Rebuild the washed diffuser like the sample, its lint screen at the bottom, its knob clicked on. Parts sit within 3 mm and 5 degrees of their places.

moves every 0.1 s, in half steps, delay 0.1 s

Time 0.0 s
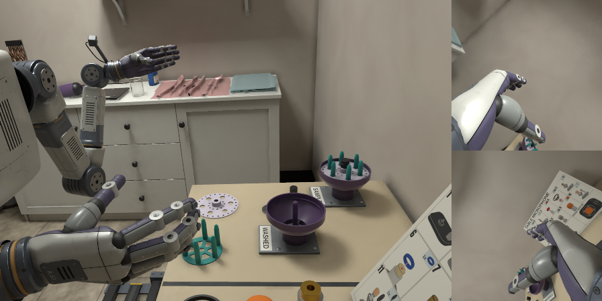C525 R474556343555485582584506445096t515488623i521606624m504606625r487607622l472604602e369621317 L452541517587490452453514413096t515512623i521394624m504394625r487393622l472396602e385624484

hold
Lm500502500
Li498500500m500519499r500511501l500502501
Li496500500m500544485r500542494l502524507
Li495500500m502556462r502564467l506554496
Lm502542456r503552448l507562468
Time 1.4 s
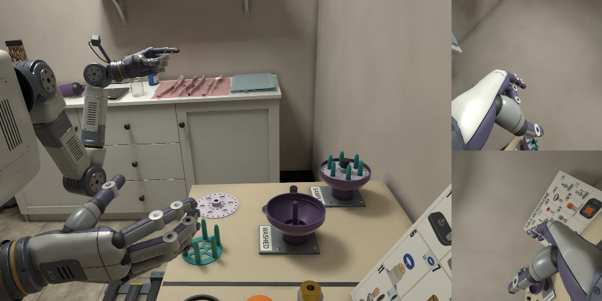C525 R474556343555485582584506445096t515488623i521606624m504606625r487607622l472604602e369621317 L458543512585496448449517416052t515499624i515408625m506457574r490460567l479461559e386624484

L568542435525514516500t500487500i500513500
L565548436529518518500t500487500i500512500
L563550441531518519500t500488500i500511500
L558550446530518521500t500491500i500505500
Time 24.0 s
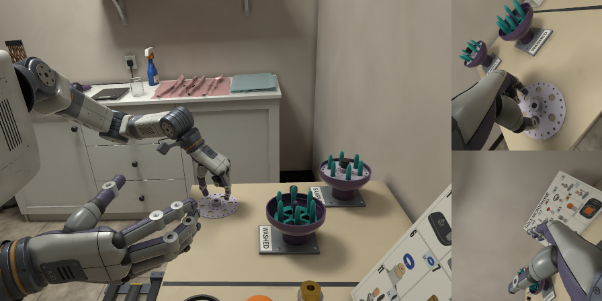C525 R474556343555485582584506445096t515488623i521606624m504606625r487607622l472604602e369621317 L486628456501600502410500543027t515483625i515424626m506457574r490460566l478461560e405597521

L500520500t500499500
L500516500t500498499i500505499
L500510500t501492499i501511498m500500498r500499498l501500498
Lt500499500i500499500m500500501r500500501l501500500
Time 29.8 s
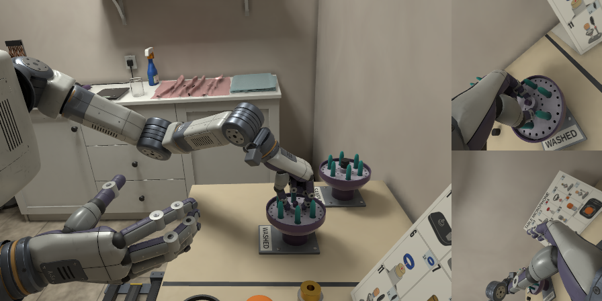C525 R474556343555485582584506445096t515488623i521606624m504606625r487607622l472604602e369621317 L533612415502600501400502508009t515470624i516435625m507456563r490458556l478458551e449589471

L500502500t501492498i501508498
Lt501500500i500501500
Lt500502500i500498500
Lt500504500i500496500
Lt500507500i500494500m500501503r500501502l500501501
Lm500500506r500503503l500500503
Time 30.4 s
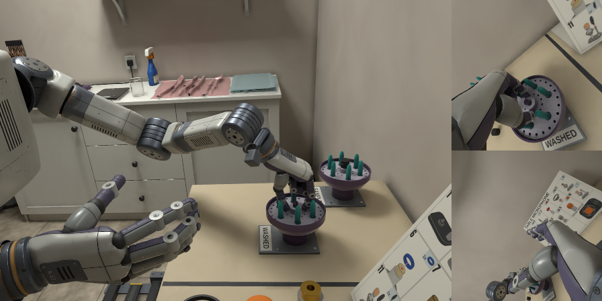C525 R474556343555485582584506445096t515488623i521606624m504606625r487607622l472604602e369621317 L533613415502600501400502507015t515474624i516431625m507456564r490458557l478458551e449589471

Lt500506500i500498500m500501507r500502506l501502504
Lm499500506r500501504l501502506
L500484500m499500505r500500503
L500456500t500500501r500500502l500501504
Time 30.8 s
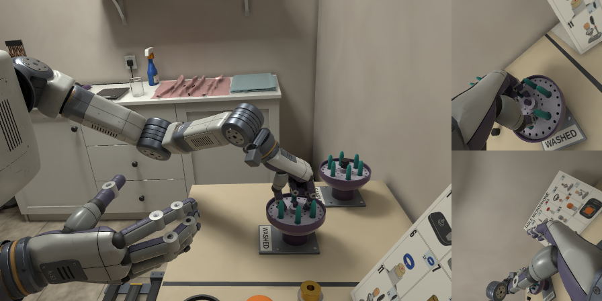C525 R474556343555485582584506445096t515488623i521606624m504606625r487607622l472604602e369621317 L533612415502600501400501507022t515479624i516428625m506457572r490460562l479461557e450589471

L500434500t500499500m500500502r500500502l500500502
L499434502r500500502
L502452514497500501500m500500501r500500502
L506480538494498499500r500500502
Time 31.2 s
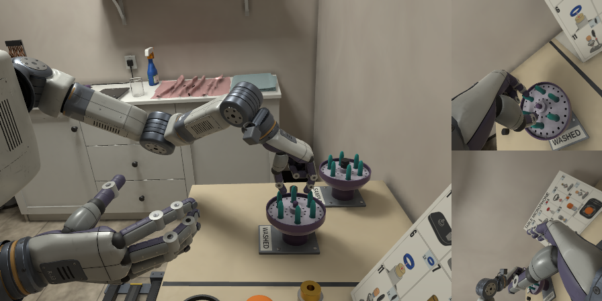C525 R474556343555485582584506445096t515488623i521606624m504606625r487607622l472604602e369621317 L533599416502600501400502508021t515478624i516428625m506457573r490460565l478461559e453584471

L513506568489496499500
L517528592484494501500
L518540603479494503500e467520571
L518546608475494502500
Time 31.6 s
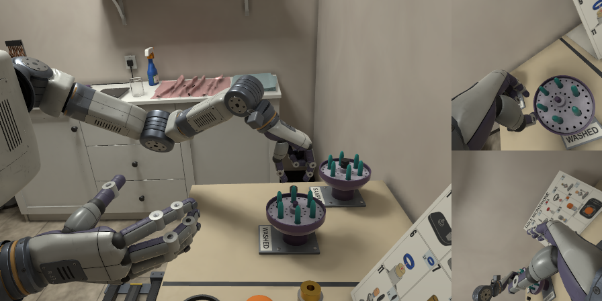C525 R474556343555485582584506445096t515488623i521606624m504606625r487607622l472604602e369621317 L536603433501599490400501504021t515478624i516428625m506457574r490460566l478461559e448588483

L520550609475492502500
L519556606475492502500
L519558601478492501500
L515558595479492501500
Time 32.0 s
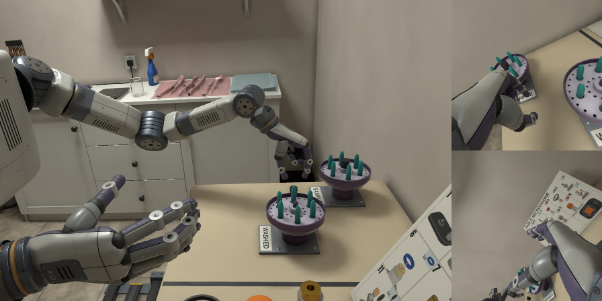C525 R474556343555485582584506445096t515488623i521606624m504606625r487607622l472604602e368621317 L540614454501596473400501498021t515478624i516428625m506457574r490460566l478461559e440592494

L513556577484494501500
L508550548489496499500
L503534521
L501516507
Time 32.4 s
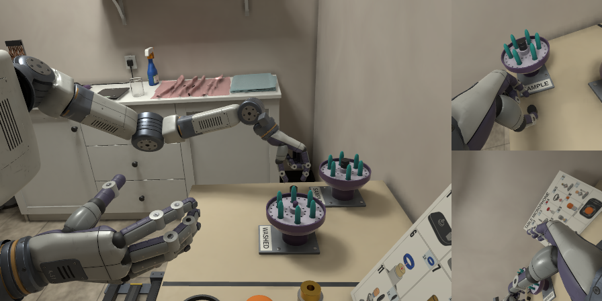C525 R474556343555485582584506445096t515488623i521606624m504606625r487607622l472604602e368621317 L542625466502593464400500495021t515478624i516428625m506457574r490460566l478461559e437594497

L500502500500500500500
hold
L500498500
L500504500t500501500i500499500
L500514500
L498524499
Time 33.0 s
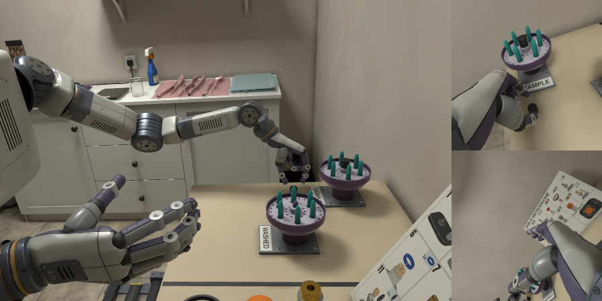C525 R474556343555485582584506445096t515488623i521606624m504606625r487607622l472604602e368621317 L542625466502593464400500495021t515478624i516428626m506457574r490460566l478461559e436594497

L498528499i499500500
L500526500
L501518498
L501510498
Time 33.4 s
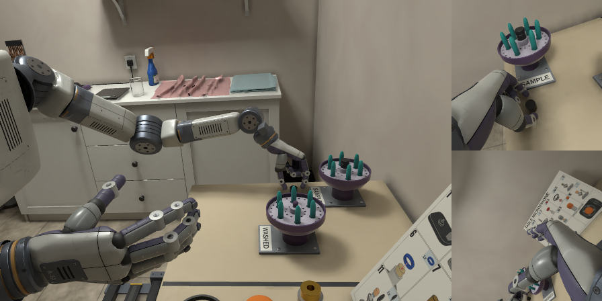C525 R474556343555485582584506445096t515488623i521606624m504606625r487607622l472604602e368621317 L542631466502593464400500495022t515479624i515427626m506457574r490460566l478461559e436596496

hold
hold
hold
Lt500496500i500506500
hold
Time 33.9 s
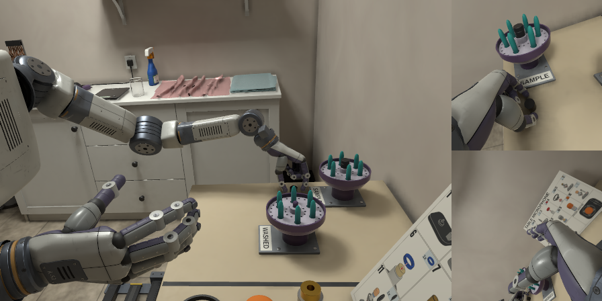C525 R474556343555485582584506445096t515488623i521606624m504606625r487607622l472604602e368621317 L542632466502593464400500495021t515478624i515428626m506457574r490460566l478461559e436596496

Lt500496500i500506500
Lt500496500i500506500
Li500506500
Lt500497500i501506500
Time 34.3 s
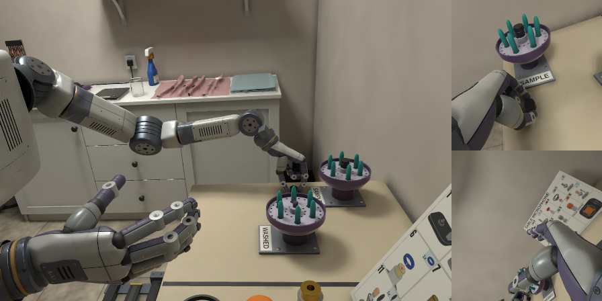C525 R474556343555485582584506445096t515488623i521606624m504606625r487607622l472604602e368621317 L542632466502593464400500495012t515473624i515436626m506457574r490460566l478461559e436596496

Lt500496500i501506500
Lt500499500i500503499
Lt500495499i500507498
Lt501488496i502513495m500500497r500500497l500500498
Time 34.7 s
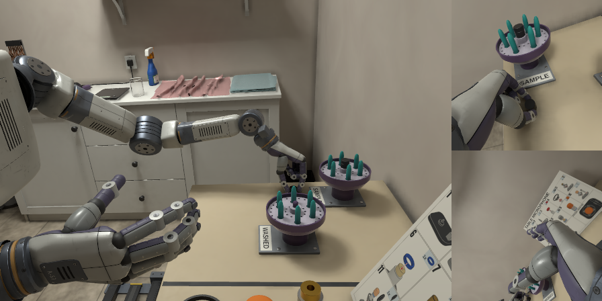C525 R474556343555485582584506445096t515488623i521606624m504606625r487607622l472604602e368621317 L542631466502593464400500495010t515473625i515439626m506457574r490460566l478461559e436596496

Lt502482495i503517494l501500497
Lm500500497r500500497
L500488500m500500497r500500497l501499497
L499468497t501483495m500500497r500500497
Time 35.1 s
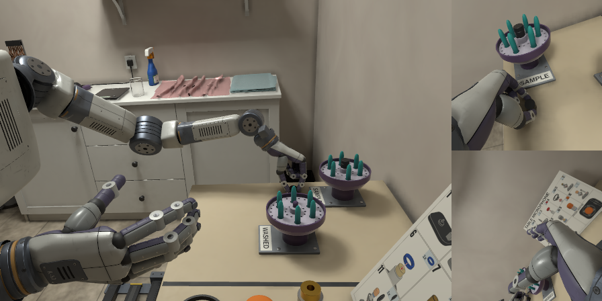C525 R474556343555485582584506445096t515488623i521606624m504606625r487607622l472604602e368621317 L542631466501593464400500495008t515471624i516440625m506456571r490460562l479461556e436596496

L499442488500502500500m500500497l500500498
L496422471m500500497r500500497l500500498
L492414452500504500500
L488418435500504500500t502483495m500500497r500499497l500499498
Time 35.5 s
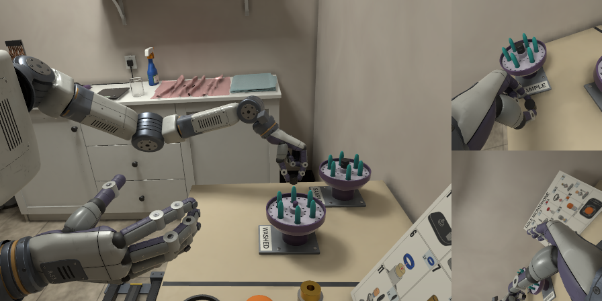C525 R474556343555485582584506445096t515488623i521606624m504606625r487607622l472604602e368621317 L541616460501593464400500496008t515471624i516440625m506456567r490460559l479460553e438593496

L487426423500504500500
L487432414500506500500m500500497l500499498
L486442412
L486448407500506500500m500499498r500499499l500499499
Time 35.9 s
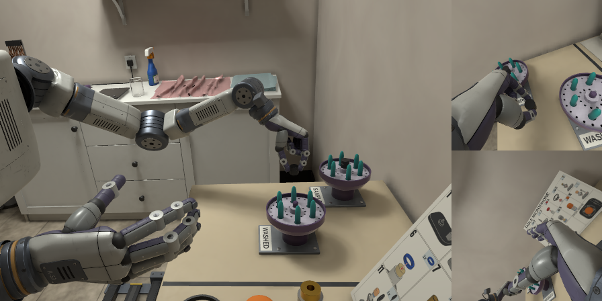C525 R474556343555485582584506445096t515488623i521606624m504606625r487607622l472604602e368621317 L538602443500593464400500500008t515471624i516440625m506456564r490459557l478459551e443590490

L485460405499506502500
L483470399499506502500
L484488406r499498499e518496457
L486510425500502500500
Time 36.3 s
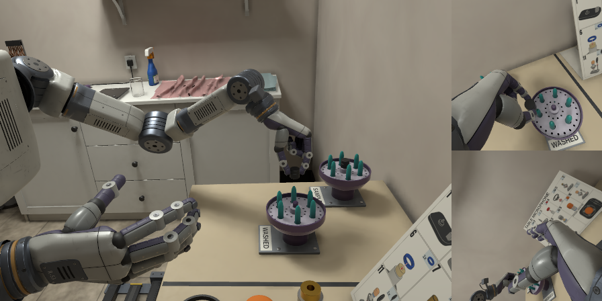C525 R474556343555485582584506445096t515488623i521606624m504606625r487607622l472604602e369621317 L534595423498593464400499503009t515471624i516440625m506455563r490458556l478458551e448588480

L491528447500502500500
L496540471
L498536490
L499520497
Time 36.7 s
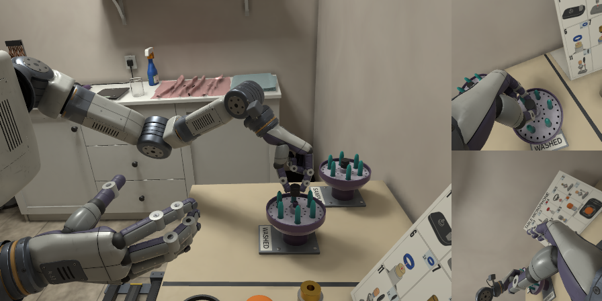C525 R474556343555485582584506445096t515488623i521606624m504606625r487607622l472604602e369621317 L533602415498593464400499504009t515471624i516440625m506455563r490457556l478458551e447591477

hold
hold
L502502501498500499500
L504504502496500498500
L504506502
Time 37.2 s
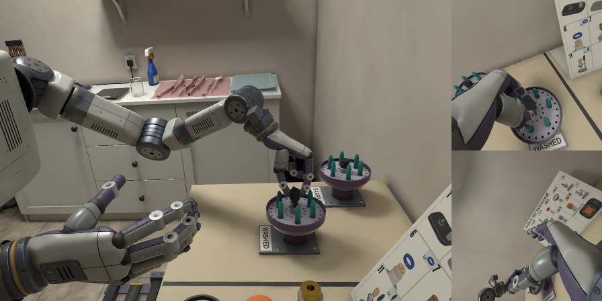C525 R474556343555485582584506445096t515488623i521606624m504606625r487607622l472604602e369621317 L533603415498593464400500504009t515471624i516440625m506455563r490457556l478458551e446592477

L502506501
L500508500
L498512499
L500514500
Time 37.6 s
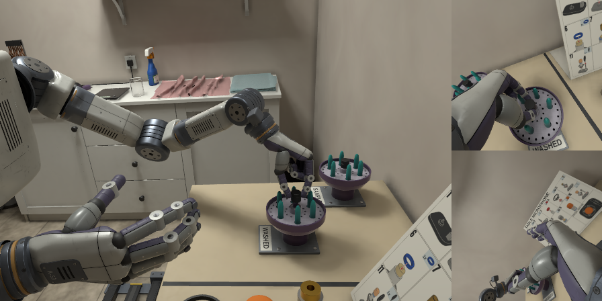C525 R474556343555485582584506445096t515488623i521606624m504606625r487607622l472604602e369621317 L534604415499593463400500504009t515471624i516440625m506455563r490457556l478458551e446593477

L500514500
L500512500
L500510500t503483495
hold
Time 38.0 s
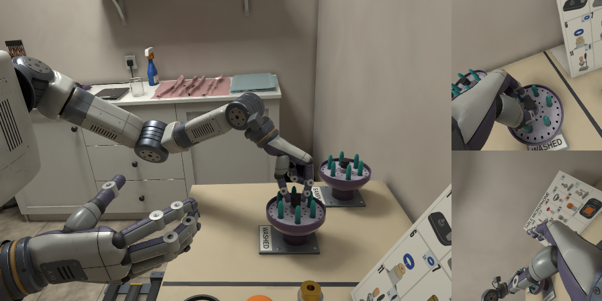C525 R474556343555485582584506445096t515488623i521606624m504606625r487607622l472604602e369621317 L533607416499593463400500504009t515471624i516440625m506455563r490457556l478458551e445594477

hold
hold
Lt501491498i501508498
Lt499500500i500501500
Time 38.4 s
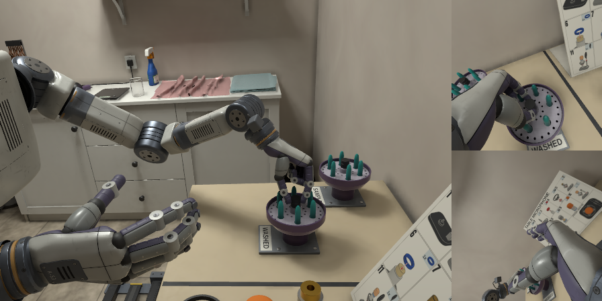C525 R474556343555485582584506445096t515488623i521606624m504606625r487607622l472604602e369621317 L534608416499593463400500504009t516471624i516440625m506455563r490457556l478458551e445594477

Lt500502500i500498500
Lt500504500i500496500
Lt500507500i500490500m500500502r500501502l500501501
Lt499507500i499490500m500500504r501503503l501503503
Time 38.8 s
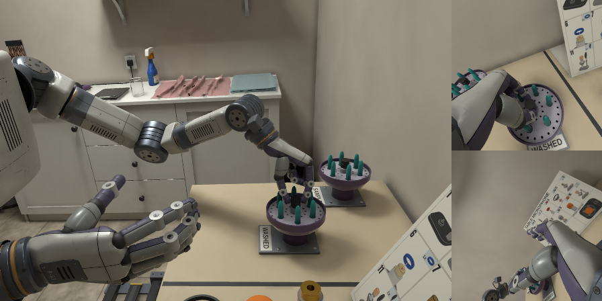C525 R474556343555485582584506445096t515488623i521606624m504606625r487607622l472604602e369621317 L534607416499593463400500504014t516474624i516436626m506455563r490457556l478458551e445594477

Lt499502500i499494500m500501504r500502506l500501504
Lm500502508r500501504l500501503
L500494500m500501507r500500503l500499504
L500484500m500501504r500500502l501501504
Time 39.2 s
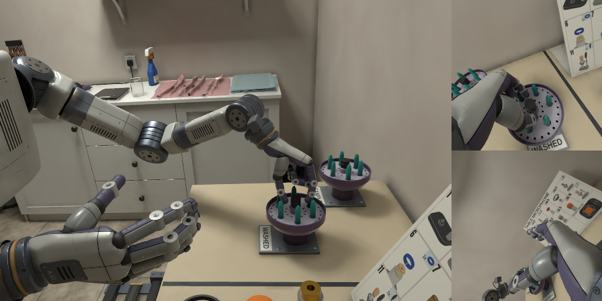C525 R474556343555485582584506445096t515488623i521606624m504606625r487607622l472604602e369621317 L534608416499593463400500504021t515478624i515428626m506457570r490460561l478460555e445594477

L499476497506500501500m500500502r500500502l501501504
L495472496518500500500m500499502r500500502
L487476494529500498500m500499502r500500502
L478484494536500499500r500500502
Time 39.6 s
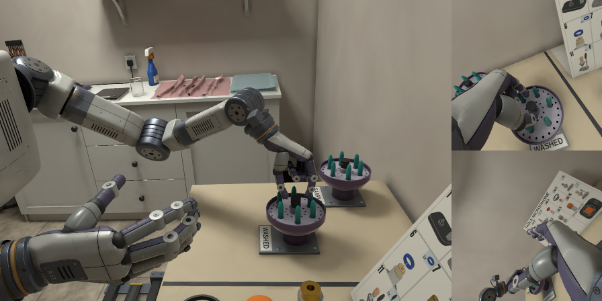C525 R474556343555485582584506445096t515488623i521606624m504606625r487607622l472604602e369621317 L533603415499596471400500504020t515478624i515428626m506457573r490460564l479461559e448590476

L474494494536500499500r500500502
L473502496536500499500
L479508497529500498500
L490514498
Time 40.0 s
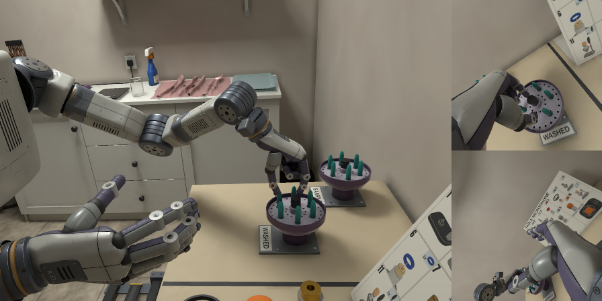C525 R474556343555485582584506445096t515488623i521606624m504606625r487607622l472604602e369621317 L528602415500600496400500504020t515478624i515428626m506456574r490460566l479461559e450587473

L498520499
L500528500
L499538502
L499550502
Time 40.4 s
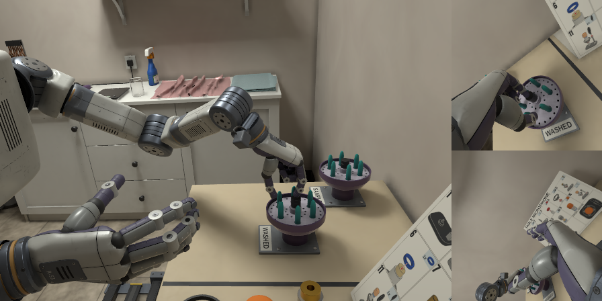C525 R473555343555485582584506445096t515488623i521606624m504606625r487607622l472604602e369621317 L527604415502600499400502504020t515478624i515429625m506456574r490460566l479461559e450588473

L499560502
L499568502
L497572501i501499501
hold
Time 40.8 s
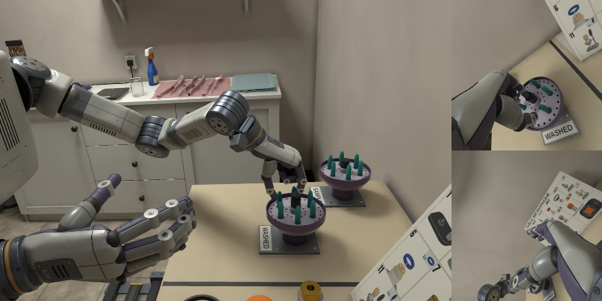C525 R472555343555485582584506445096t515488623i521606624m504606625r487607622l472604602e368621317 L528604415507600498400507504019t515478624i515431624m506456574r490460566l479461559e449590474

Li501498502
hold
L497570501505502518500i501498503
hold
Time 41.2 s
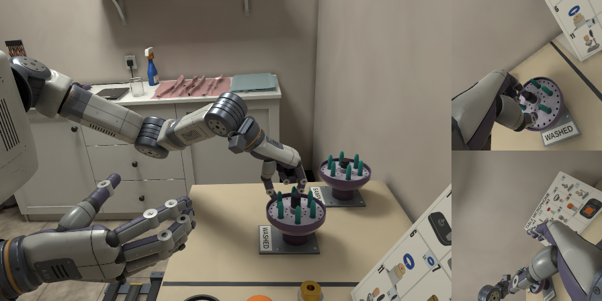C525 R472555343555485582584506445096t515488623i521606624m504606625r487607622l472604602e369621317 L527605415508600498400508504020t515478624i515430624m506456574r490460566l479461559e448590474

Li502497503
L497558501
L499540502i502497503
L500520500e508488497
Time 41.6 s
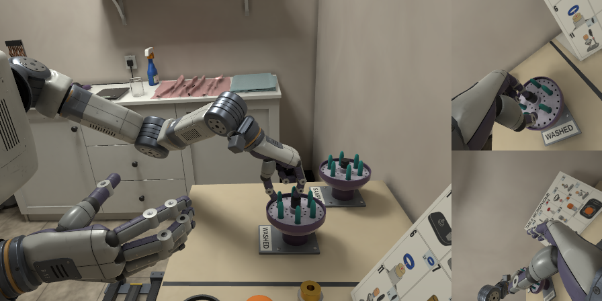C525 R473555343555485582584506445096t515488623i521606624m504606625r487607622l472604602e369621317 L527604415506600499400506504020t515478624i515429625m506456574r490460566l479461559e449590474

L500500500i501497502
L502492501
L505488498
L514488498i499500499
